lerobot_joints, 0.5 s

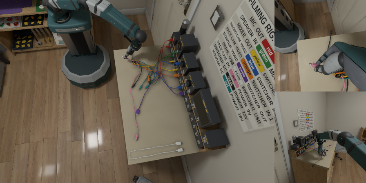R joints -51 58 50 88 -80, 442 428 64, 26 -62 -74, -63 47 -62, 0, tips 12 37 125, 16 56 126, 6 45 64. Torso joints 506. Base. Camera 1084 372 996, -37 9 -92, 15 99 4
{"j1.pos": -51.3, "j2.pos": 57.8, "j3.pos": 50.2, "j4.pos": 87.8, "j5.pos": -79.6, "grip.pos": 0, "thumb_x.pos": 11.8, "thumb_y.pos": 36.8, "thumb_z.pos": 124.8, "index_x.pos": 15.9, "index_y.pos": 55.9, "index_z.pos": 126.2, "middle_x.pos": 6.4, "middle_y.pos": 44.6, "middle_z.pos": 63.8, "t1.pos": 506.2, "forward.pos": 0.0, "left.pos": 0.0, "turn_left.pos": 0.0}

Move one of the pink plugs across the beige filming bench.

{"j1.pos": -48.8, "j2.pos": 49.7, "j3.pos": 65.4, "j4.pos": 83.3, "j5.pos": -93.5, "grip.pos": 0, "thumb_x.pos": 17.8, "thumb_y.pos": 62.2, "thumb_z.pos": 115.0, "index_x.pos": 21.0, "index_y.pos": 31.3, "index_z.pos": 115.1, "middle_x.pos": 6.3, "middle_y.pos": 44.6, "middle_z.pos": 63.6, "t1.pos": 506.2, "forward.pos": 0.0, "left.pos": 0.0, "turn_left.pos": 0.0}
